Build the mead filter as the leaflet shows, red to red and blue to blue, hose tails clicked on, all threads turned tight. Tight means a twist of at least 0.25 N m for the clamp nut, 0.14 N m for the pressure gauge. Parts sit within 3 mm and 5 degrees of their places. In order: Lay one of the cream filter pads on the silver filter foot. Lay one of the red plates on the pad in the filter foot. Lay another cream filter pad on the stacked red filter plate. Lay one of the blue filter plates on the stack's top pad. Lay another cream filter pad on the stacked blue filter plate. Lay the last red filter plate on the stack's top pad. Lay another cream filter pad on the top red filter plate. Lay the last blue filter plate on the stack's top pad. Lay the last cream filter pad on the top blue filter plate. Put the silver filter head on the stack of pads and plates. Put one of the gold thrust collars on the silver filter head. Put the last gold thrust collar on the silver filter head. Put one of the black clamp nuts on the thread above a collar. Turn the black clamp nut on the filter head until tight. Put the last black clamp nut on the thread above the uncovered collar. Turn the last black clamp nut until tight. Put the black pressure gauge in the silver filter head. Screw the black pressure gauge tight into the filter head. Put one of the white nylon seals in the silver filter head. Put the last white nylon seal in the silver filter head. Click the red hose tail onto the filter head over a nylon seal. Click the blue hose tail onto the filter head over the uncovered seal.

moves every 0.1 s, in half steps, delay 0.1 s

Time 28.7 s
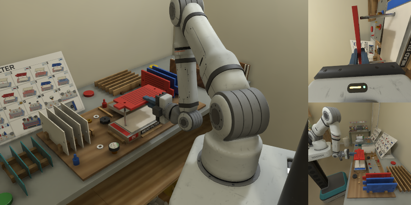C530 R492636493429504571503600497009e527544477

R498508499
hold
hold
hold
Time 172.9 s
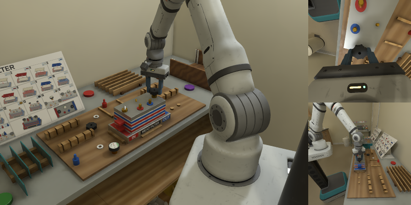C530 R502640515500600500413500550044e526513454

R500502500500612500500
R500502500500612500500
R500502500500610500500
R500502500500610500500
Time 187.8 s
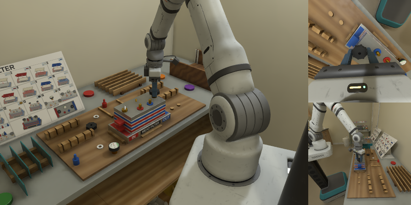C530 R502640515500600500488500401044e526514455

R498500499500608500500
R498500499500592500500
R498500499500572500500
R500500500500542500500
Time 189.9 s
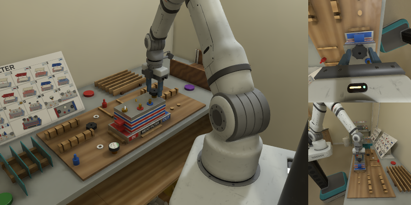C530 R502640515500600500578501437054e526514455

R500500500498390499500
R500500500500388500500
R500500500500388500500
R501500498500390500500
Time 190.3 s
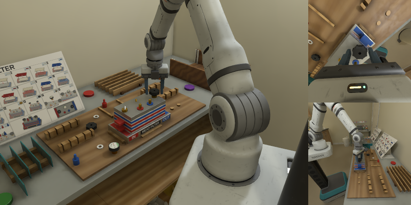C530 R502640515500600500599500514054e526514455

R500500500500390500500
R500498500500388500500
R500498500500388500500
R500500500500390500500
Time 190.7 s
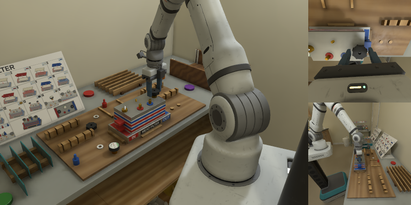C530 R502640515500600500556500583054e526514455

R500500500500390500500
R500500500500390500500
R500500500500388500500
R500500500500388500500
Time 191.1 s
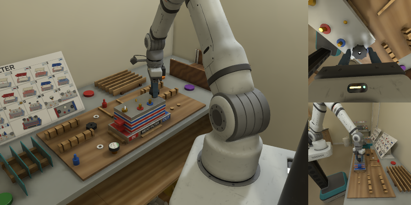C530 R502640515500600500478500597054e526514455

R500500500500390500500
R500500500500392500500
R500500500500408500500
R500500500500430500478
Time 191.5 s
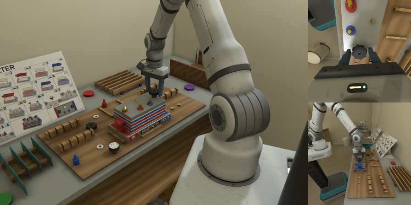C530 R502641515500600500413500550054e525514455

R500498500500462500500
R501498498500496500500
R500500500502530501500
R500500500502558501500
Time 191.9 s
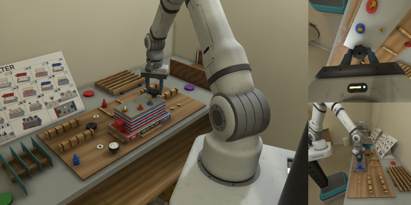C530 R502641515500600500402500521045e525514455

R500500500500584500500
R500500500500602500500
R500500500502610501500
R500500500502610501500
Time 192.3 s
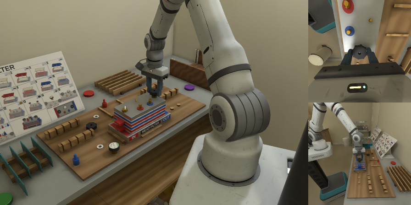C530 R502641515500600500430500571045e525514455

R500500500502610501500
R500500500502612501500
R500500500502612501500
R500500500502612501500
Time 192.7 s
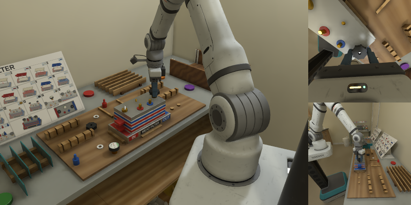C530 R502641515500600500505500600045e525514455

R500500500502612501500
R500500500501610498500
R500500500501610498500
R500500500501612498500
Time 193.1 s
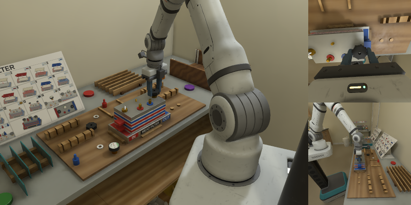C530 R502641515500600500577500564045e526514455

R500500500501612498500
R500500500501610498500
R500500500501610498500
R500500500501612498500
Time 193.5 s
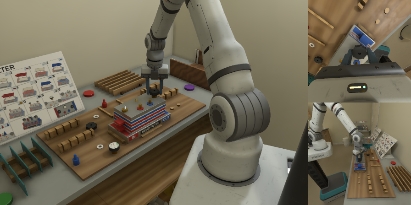C530 R502641515499600500599501487045e526514455

R500500500500612500500
R498500499500612500500
R498500499500612500500
R498500499500612500500
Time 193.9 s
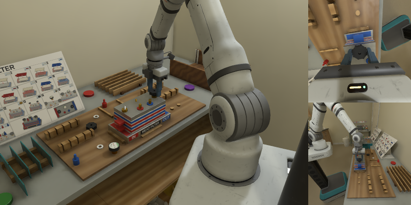C530 R502641515500600500557500418045e526514455

R498500499500610500500
R498500499500610500500
R498500499500612500500
R498500499500610500500
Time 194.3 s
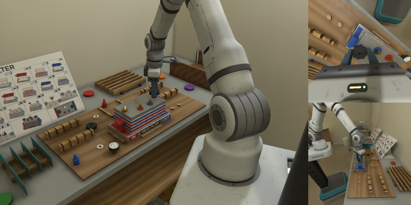C530 R502641515500600500478500402045e525514455

R498500499500594500500
R500500500500572500500
R500500500500540500500
R500500500500514500500
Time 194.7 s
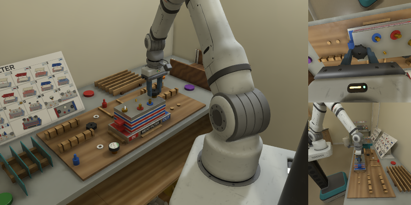C530 R502641515500600500421500439045e525514455

hold
hold
R500500500500498500510
R500500500500490500500
R500500500500470500500
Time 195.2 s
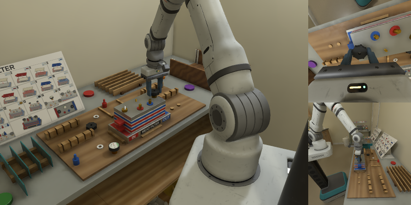C530 R502641515500600500417500444045e526514455

R500500500500446500500
R500498500500422500500
R500498500500406500500
R500500500500400500500
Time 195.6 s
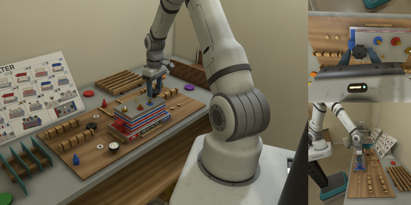C530 R502641515500600500444500417055e525514455

R500500500500398500500
R500500500500398500500
R500500500500398500500
R500500500500398500500
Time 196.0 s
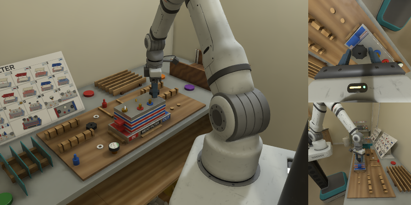C530 R502641515500600500516500401055e525514455

R500500500500396500500
R500498500500396500500
R500498500498398499500
R500500500498398499500
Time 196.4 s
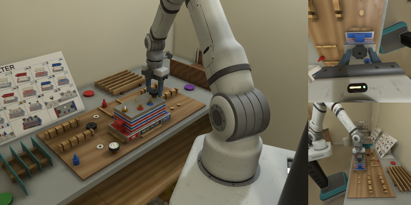C530 R502641515500600501581501441055e526514455

R500500500500398500500
R501500498500398500500
R501500498500396500500
R500500500500396500500
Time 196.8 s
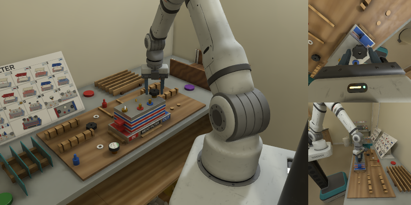C530 R502641515500600500599500513055e525514455

R500500500500398500500
R500500500500398500500
R500500500500398500500
R500498500500398500500
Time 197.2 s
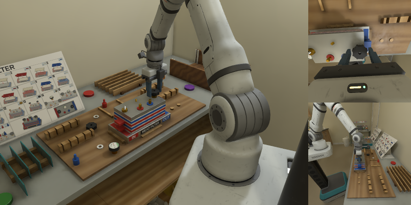C530 R502641515500600500562500578055e525514455

R500498500500396500500
R500500500500396500500
R500500500500400500500
R500500500500416500500
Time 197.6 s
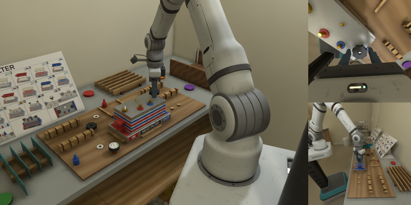C530 R502641515500600500490500600055e525514455

R500500500500434500478
R500500500500466500500
R500500500500496500500
R500498500500528500500
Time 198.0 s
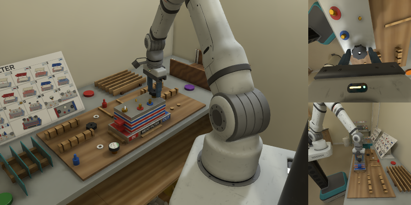C530 R502641515500600500445500584050e525514455

R500498500502556501500
R500498500502580501500
R500500500500596500500
R500500500500604500500
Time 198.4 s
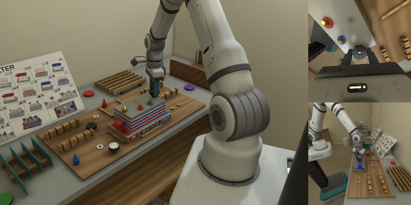C530 R502641515500600500479500598045e525514455

R500500500501606498500
R501500498501606498500
R501500498500606500500
R501500498500606500500
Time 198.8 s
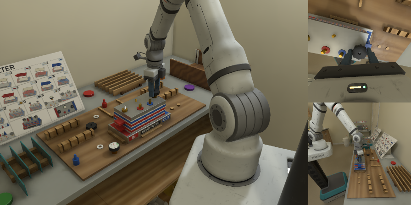C530 R502641515500600500554500584045e525514455

R501500498500606500500
R501500498500606500500
R501500498500606500500
R501500498501608498500
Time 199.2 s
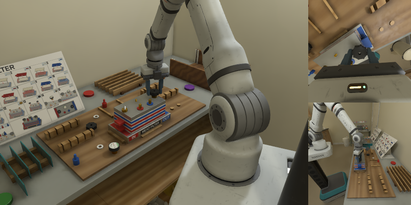C530 R502641515500600500598500521045e526514455

R501500498501608498500
R499500497500606500500
R499500497500606500500
R499500497500606500500
